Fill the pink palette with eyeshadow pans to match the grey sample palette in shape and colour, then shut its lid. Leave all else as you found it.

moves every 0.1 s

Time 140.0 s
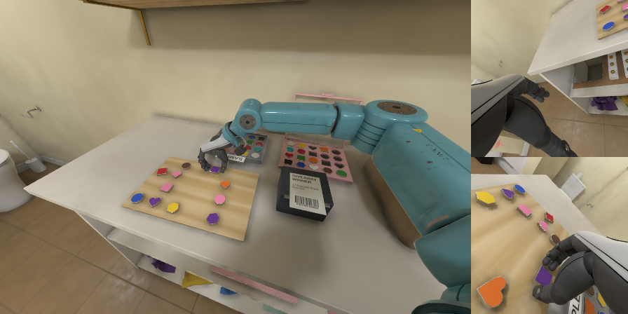C538 R483591353499600500405498530037t515521625i524573626m507573625e576539325 L389576260500600500540500408096t515512623i521394624m504394625e386520165 E476538

hold
Rt501504500i500496500m500497500
Rt501506500i500494500m500492500
Ri500494500m500490500
Rt500505500i500494500m500495500
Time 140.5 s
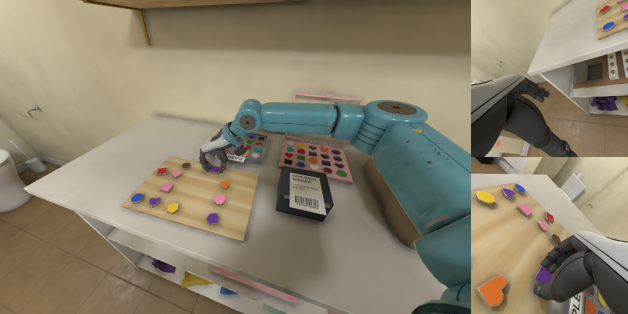C538 R483591353499600500405499530027t515525625i524567626m507566626e576539325 L389576260500600500540500408096t515512623i521394624m504394625e386520165 E476538

Rt500501500i500499500m499500500
R500501500t500506498i500498499m500499499
hold
R500500500t500507499i500496499m500496499
hold
R500499500
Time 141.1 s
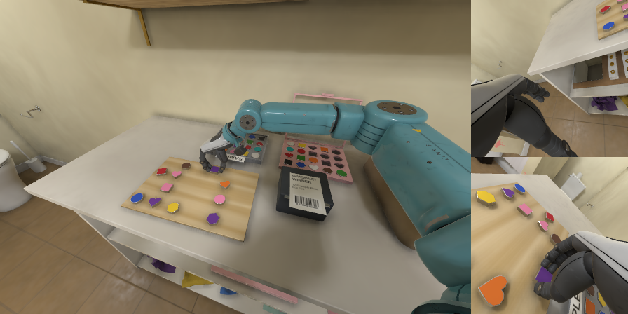C538 R483591353499600500405499530025t515526625i524566625m507566625e576539325 L389576260500600500540500408096t515512623i521394624m504394625e386520165 E476538

R500498500
R500495500
R502491501
R509487502
R518486504e516494495
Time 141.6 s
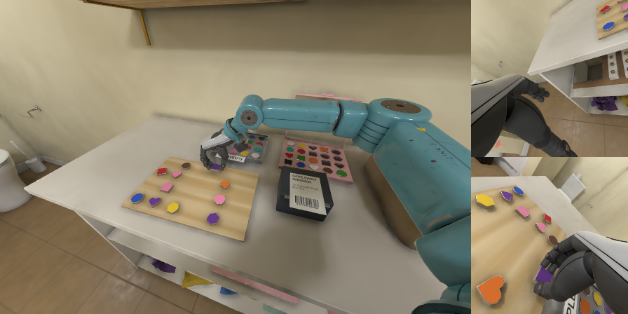C538 R485587353499600501405499530025t515525625i524566625m506566625e577538325 L389576260500600500540500408096t515512623i521394624m504394625e386520165 E476538

R529489508500501500500e524495492
R539493510e530498489
R546496511e536502485
R550498512e535506484
R551500513500501500500e534506482
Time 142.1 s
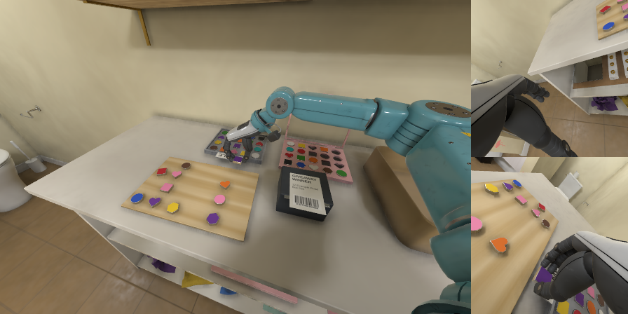C538 R506583358498600501405498531025t515525625i524566625m506566625e593538318 L389576260500600500540500408096t515512623i521394624m504394625e386520165 E476538

R551501513e530504482
R551500512
R551500512
R551500513
R551500513499501499500
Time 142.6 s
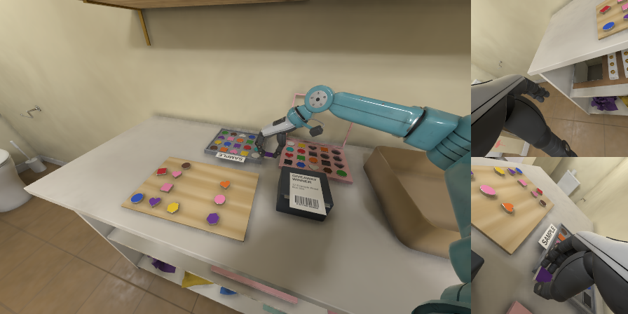C538 R533584364498600501405498532025t515525625i524566625m506566625e608541308 L389576260500600500540500408096t515512623i521394624m504394625e386520165 E476538

R551500513
R550500512500501500500
R551500512500501500500
R550500513
R547502512500501499500t501507499
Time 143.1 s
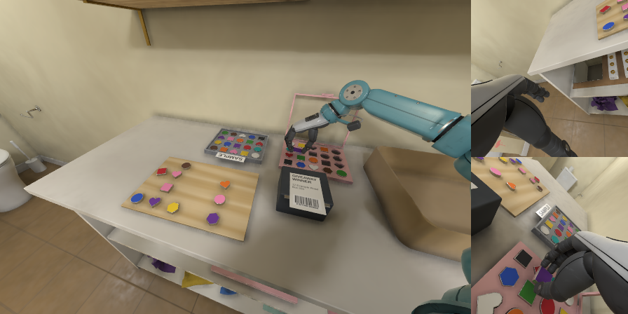C538 R560583371498600500406498533025t515525625i524566625m506566625e614542302 L389576260500600500540500408096t515512623i521394624m504394625e386520165 E476538

R543504511
R535507508
R524509506
R512507503
hold
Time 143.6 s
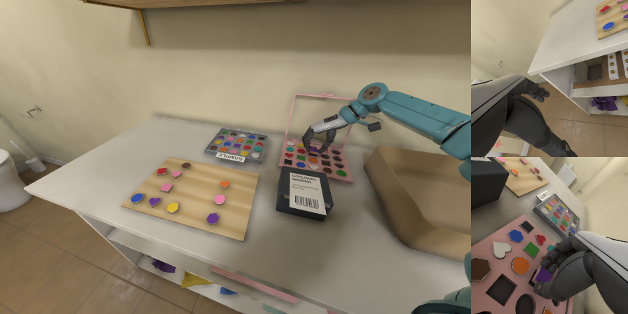C538 R576587374498600500406498534025t515526625i524566625m506566625e615543300 L389576260500600500540500408096t515512623i521394624m504394625e386520165 E476538

R500500500
hold
R500500500
R500502500500499500500e500497500
R499505500500498500500
R499505500
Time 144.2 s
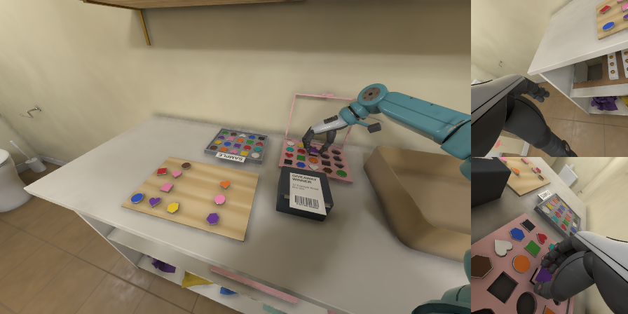C538 R576588375498600501406498533025t515526625i524566625m506566625e615542301 L389576260500600500540500408096t515512623i521394624m504394625e386520165 E476538

R500505500t501505499i499498500m500498499
Rt500502500i500499500m500499500
R500501500t500499500i500501500m500501500
Rt500499500m500501500
Rt500498500i500502500m500502500
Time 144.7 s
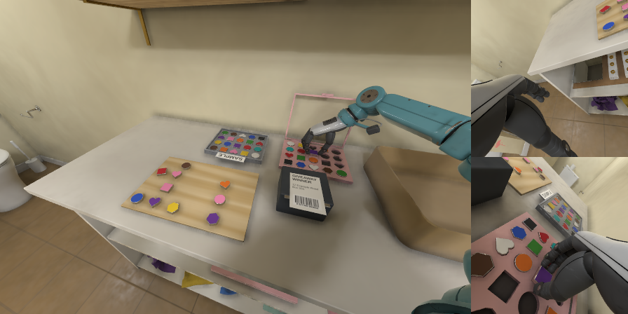C538 R576589374499600500405499532027t515524625i524567626m507567626e615543301 L389576260500600500540500408096t515512623i521394624m504394625e386520165 E476538

Rt500498500i500503500m500503500
Rt500495500i500506500m500506500
Rt500496500
Rt500498500i500503500
hold
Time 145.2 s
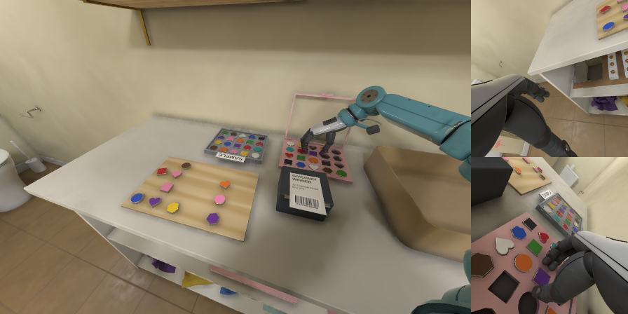C538 R576589374499600500405499532038t515520625i524573626m507573626e615543301 L389576260500600500540500408096t515512623i521394624m504394625e386520165 E476538

Rt500501500
Rt500501499
R500499500
R500496500
R499491500
R491488498
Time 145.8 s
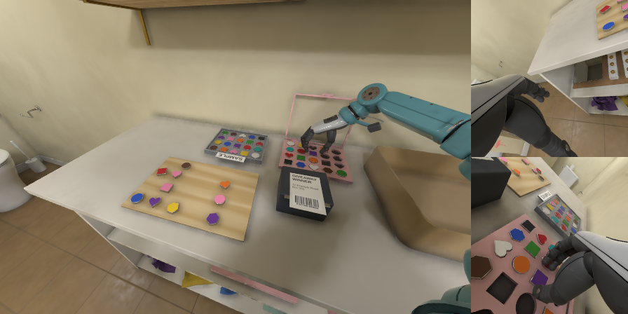C538 R575586374499600500405498533037t515521624i524573626m507573626e615542301 L389576260500600500540500408096t515512623i521394624m504394625e386520165 E476538

R480488495500499500500
R467492493
R457496491500499500500
R450499489
R446500488500499500500
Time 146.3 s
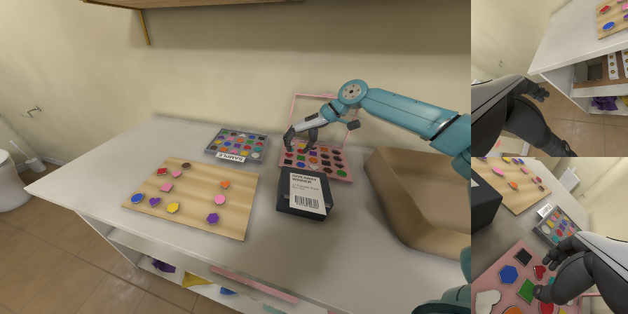C538 R555584370499600500405499531037t515521624i524573626m507573626e613542303 L389576260500600500540500408096t515512623i521394624m504394625e386520165 E476538

R444500488e488495512
R445500488500499501500
R445500488500499501500
R445501488
R445500488500499500500
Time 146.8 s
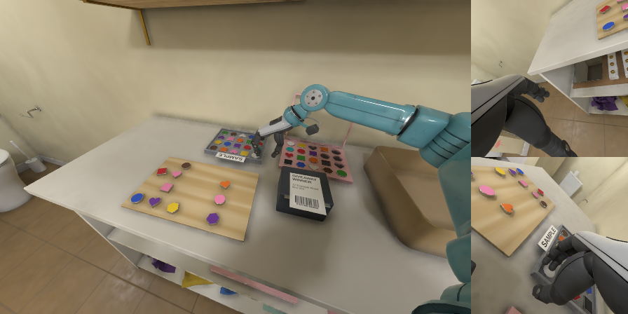C538 R525584364499600500405499530037t515521624i524573626m507573626e604540311 L389576260500600500540500408096t515512623i521394624m504394625e386520165 E476538

R445500488e472494519
R445500488500499501500e469492519
R445500488500499501500
R445500488500499500500
R445499488500499500500
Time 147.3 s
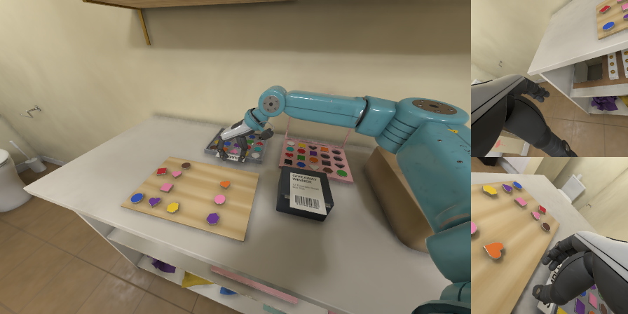C538 R496583358499600500404499528037t515521624i524573626m507573626e587537321 L389575260500600500540500408096t515512623i521394624m504394625e386520165 E476538

R445500487e459494513
R445500488501499501500e456494511
R444500488501499501500e454494508
R445500488500499500500
R448501489500499500500
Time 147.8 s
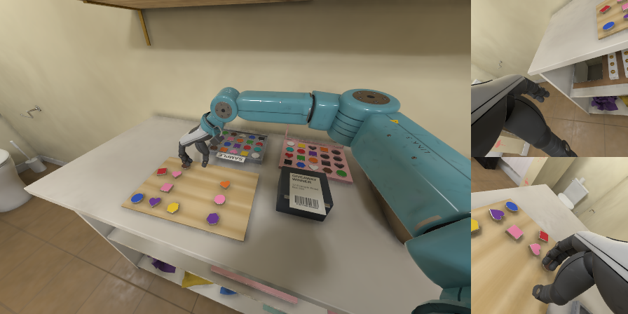C538 R466584351499600500403499526037t515521624i524573626m507573626e562535327 L389576260500600500540500408096t515512623i521394624m504394625e386520166 E476538

R453503490
R464506492500499501500
R474508494
R487505497
R496502499
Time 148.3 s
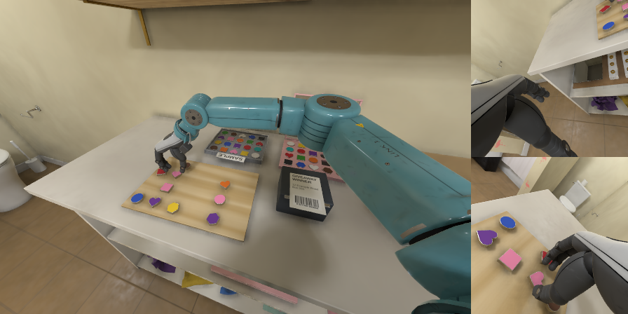C538 R452586348498600500403499525037t515521624i524573626m507573626e546537327 L389576260500600500540500408096t515512623i521394624m504394625e386520166 E476538

R500500500
hold
R500501500
R501504500
R501508499500499500500
R501510499
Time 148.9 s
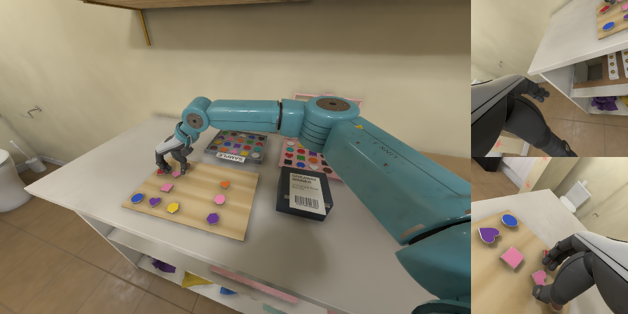C538 R452589348498600500403498524037t515521624i524573626m507573626e546538327 L389576260500600500540500408096t515512623i521394624m504394625e386520166 E476538

R501508500e500500500
R500505500
R500503500
R500502500
hold
Rt500502500i500496500m500497500
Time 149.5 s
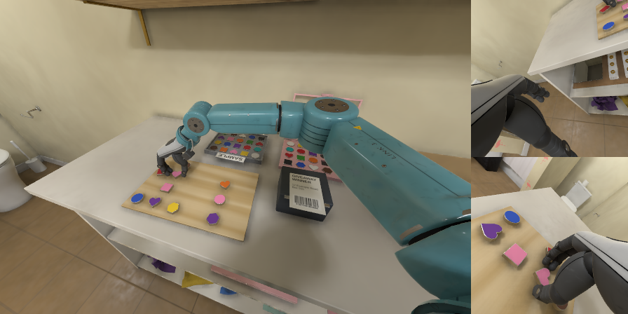C538 R452591348498600500403498524037t515521624i524573626m507573626e546538327 L389576260500600500540500408096t515512623i521394624m504394625e386520166 E476538

Rt500508500i500494500m500491500
Rt500510500i500494500m500494500
Rt500504500i500494500m500494500
Rt500499500i499498500m500498500
Rt500503499i499497499m500496499
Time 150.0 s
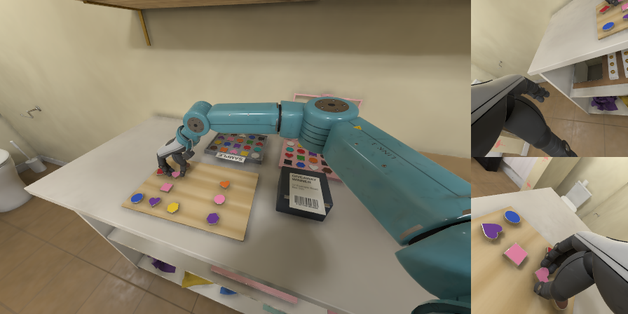C538 R452591348498600500403498524026t515526625i524567626m507566626e546538327 L389576260500600500540500408096t515512623i521394624m504394625e386520166 E476538

Rt500505499
R500500500t501507499i500497499m500497499
hold
R500499500
R500498500m500497499
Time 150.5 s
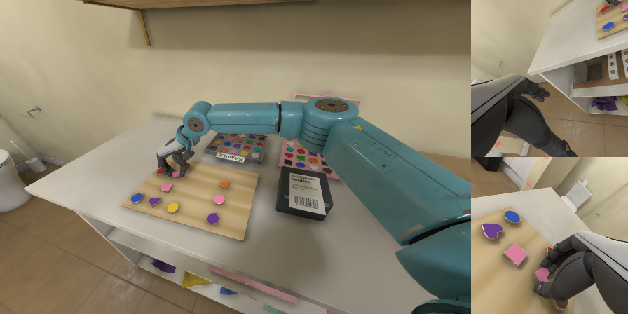C538 R452591348498600500403498524024t515526624i524566625m507565626e546538327 L389576260500600500540500408096t515512623i521394624m504394625e386520166 E476538

R500494500
R501490500
R509488503501501500500
R518487506501503500500
R531489509500504500500
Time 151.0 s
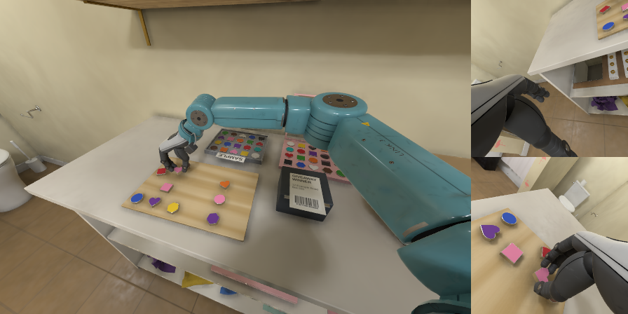C538 R455587349498600501403498525024t516526625i524566625m507565626e550536327 L389576260500600500540500408096t515512623i521394624m504394625e386520166 E476538

R540492512499504500500
R547496515499504500500e542497499
R551499515500503500500e543498497
R552500515500503499500
R552500516500504499500
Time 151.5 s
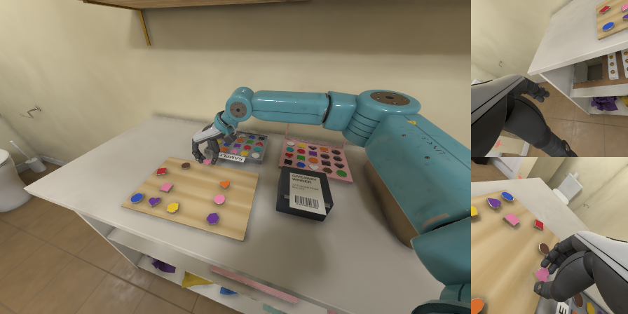C538 R480584356498600501405498533024t516526625i524566625m507565626e572535326 L389576260500600500540500408096t515512623i521394624m504394625e386520165 E476538

R552500516500504500500
R553500515499504500500
R552500515499504500500e537502485
R551500516500504499500e534502484
R552500516500504499500e532503483
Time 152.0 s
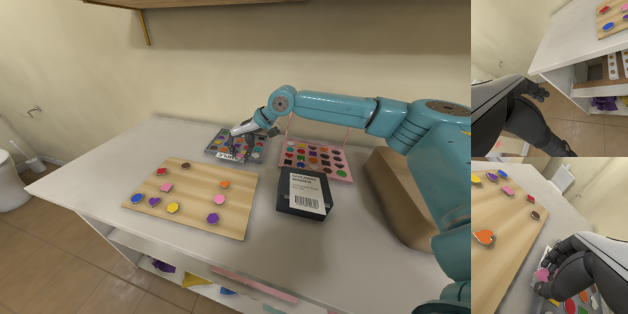C538 R505584364498600501408498539024t516526625i524566625m507565626e593537318 L389576260500600500540500408096t515512623i521394624m504394625e386520165 E476538

R552501516500504499500e529505483
R552500516500504500500e526503483
R552500516500504500500
R552500516500504500500
R552500515500504499500
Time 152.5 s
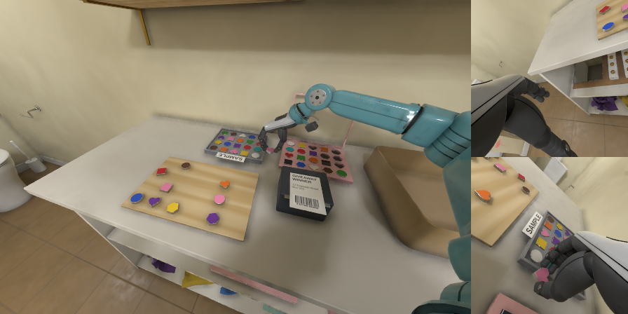C538 R536583373498600501411498546024t516526625i524566625m507565626e606540309 L389576260500600500540500408096t515512623i521394624m504394625e386520165 E476538

R552500515500504499500
R552500516500504500500
R552500516500504500500
R551500516500504499500t499506499
R549502515500504499500
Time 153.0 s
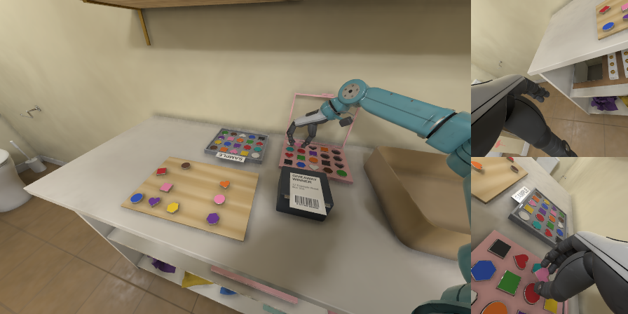C538 R564583381498600501415498553024t515526625i524566625m507565626e612541304 L389576260500600500540500408096t515512623i521394624m504394625e386520165 E476538

R544504513500504500500e502498498
R535507510500504500500
R525508508500503499500
R513507504500502499500
hold
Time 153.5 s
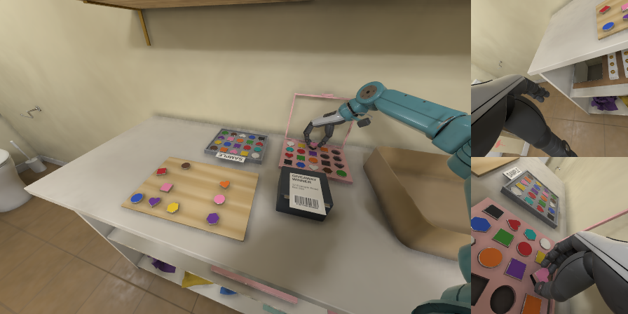C538 R580587385499600501418498557024t514526625i524566625m507565626e612542304 L389576260500600500540500408096t515512623i521394624m504394625e386520165 E476538

hold
hold
R499503501500506500500
R500505501500511500500t501506499
R501506500500509500500
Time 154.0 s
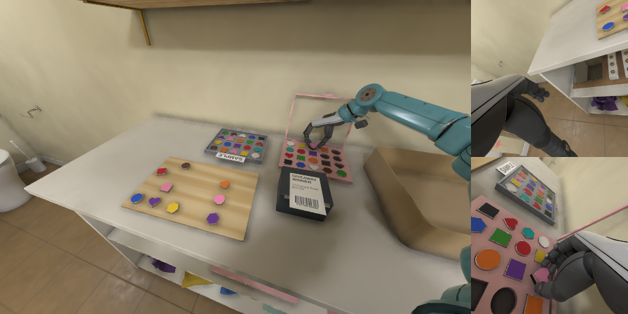C538 R580588386499600501423498564024t515526625i524566625m507565626e614542302 L389576260500600500540500408096t515512623i521394624m504394625e386520166 E476538

R500505500t501504499i500498500
Rt500501500i500499500m500499500
Rt500499500i500501500m500501500
Rm500502500
Rt500498500i500502500m500502500
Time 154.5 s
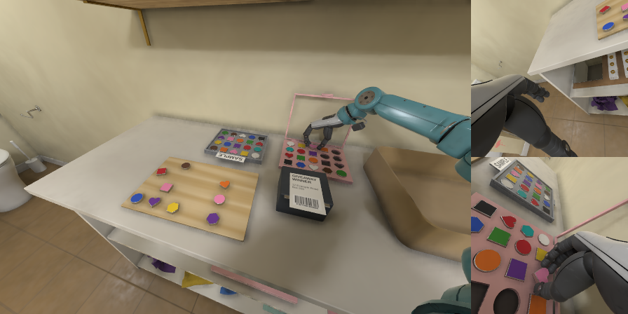C538 R580589386499600501425498566027t515525625i524567626m507567626e614542302 L389576260500600500540500408096t515512623i521394624m504394625e386520166 E476538

Rt500498500i500503500m500503500
Rt500496500i500504500m500505500
Rt500498500
hold
hold
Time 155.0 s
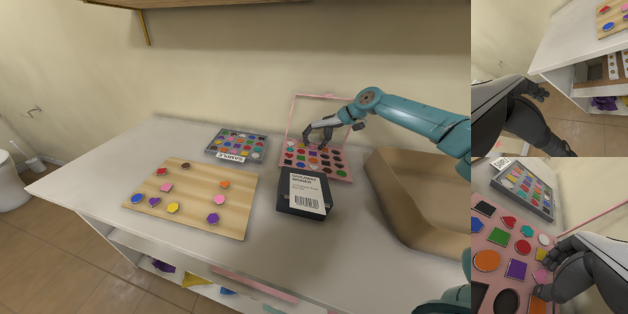C538 R580589386499600501425498566034t515522625i524571626m507572626e614542302 L389576260500600500540500408096t515512623i521394624m504394625e386520166 E476538

hold
R500496500
R499491500t500499500i499502500
R491488498t500498500m500502500
R480488495i500502500
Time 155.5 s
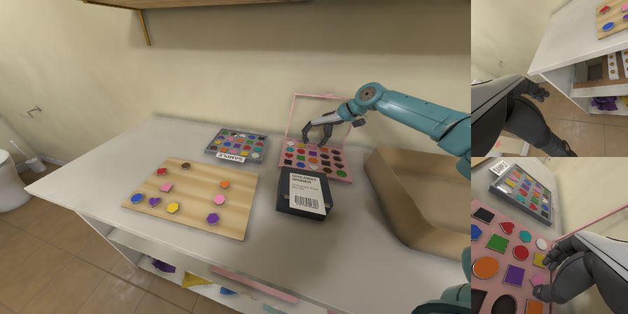C538 R577585385499600501425498566037t515521625i524573626m507573626e614542302 L389576260500600500540500408096t515512623i521394624m504394625e386520166 E476538

R467491493500499500500i500501500
R458496491
R450500489500499500500
R446501487500498500500e491496510
R445500487e488494512
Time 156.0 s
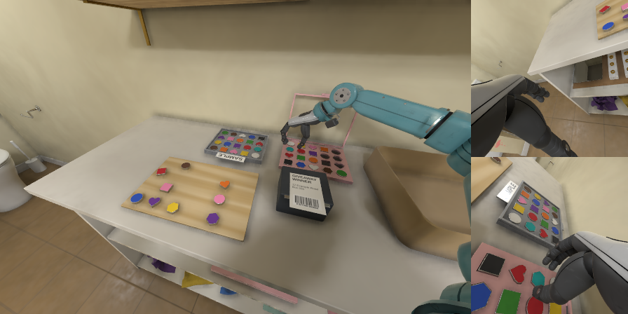C538 R556584380499600501424499565038t515520625i524573626m507574626e612541304 L389576260500600500540500408096t515512623i521394624m504394625e386520166 E476538

R445499487500499501500
R445500487500499501500
R445500487500498500500
R445500487
R445500487e474493518
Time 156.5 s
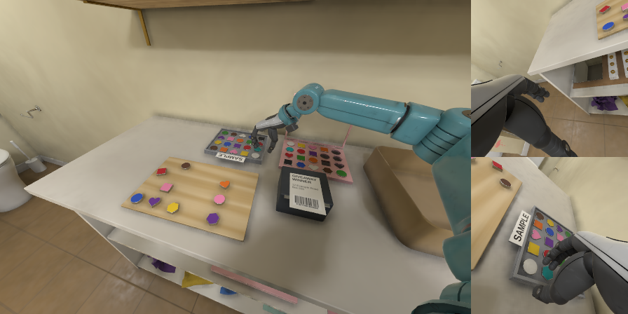C538 R527584374499600501422499563038t515520625i524573626m507574626e602539313 L389576260500600500540500408096t515512623i521394624m504394625e386520166 E476538

R446500487500499501500e471492518
R446500488500498501500e467493518
R446500487
R445500487500499500500
R445500487500499500500
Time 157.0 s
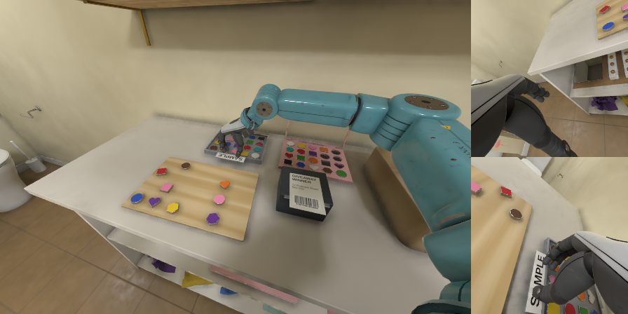C538 R495584366499600501421499561038t515520625i524573626m507574626e584536322 L389576260500600500540500408096t515512623i521394624m504394625e386520166 E476538

R445500487500498500500e456495512
R445500488e455494509
R446500488e455496506
R449502488500499500500e456499503
R453502489e457502501
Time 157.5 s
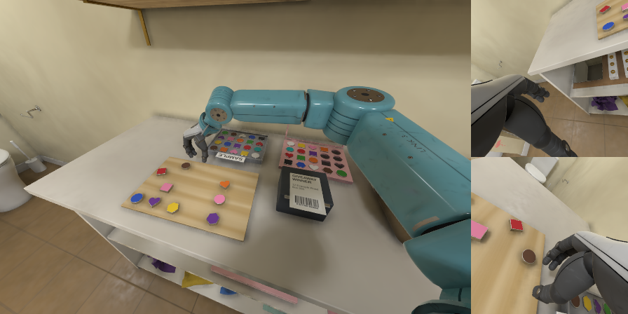C538 R466584360499600501419499559038t515520625i524573626m507574626e559534327 L389576260500600500540500408096t515512623i521394624m504394625e386520166 E476538

R463505491500499501500e468502499
R474508494500499501500
R487505497
R496502499
hold
hold
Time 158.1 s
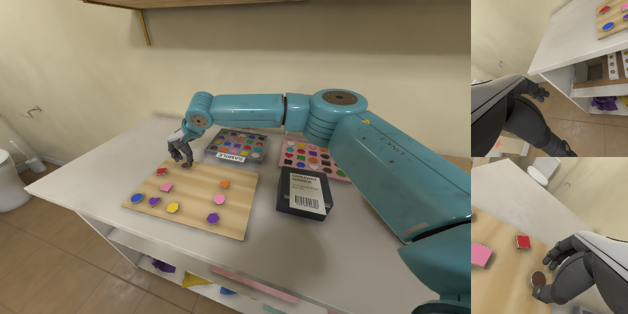C538 R457586358499600501419499558038t515520625i524573626m507574626e548535327 L389576260500600500540500408096t515512623i521394624m504394625e386520165 E476538

hold
R500505500
R500509499
R500510499
R500508500
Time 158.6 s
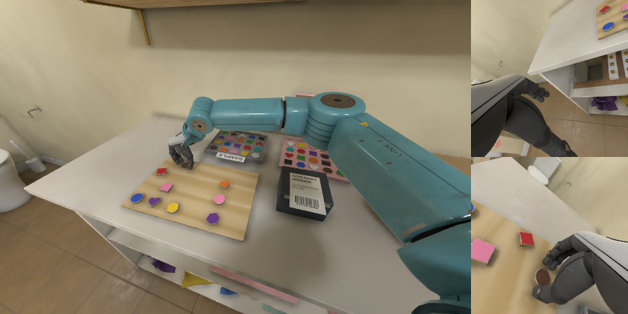C538 R457590358499600501419499558038t515520625i524573626m507574626e548536327 L389576260500600500540500408096t515512623i521394624m504394625e386520165 E476538

R500505501
R500503501
hold
hold
Rt501504500i500496500m500496500
Rt501507500i500494500m500493500
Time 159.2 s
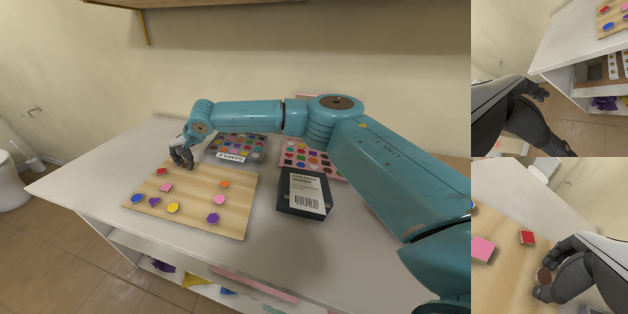C538 R457591358499600501419499558035t515522625i524571626m507572626e548537327 L389576260500600500540500408096t515512623i521394624m504394625e386520165 E476538

Ri500494500
Rt500506500i500494500m500493500
Rt500502499i500499499m500498499
Rt500505498i500498499m500497498
Rt500507498
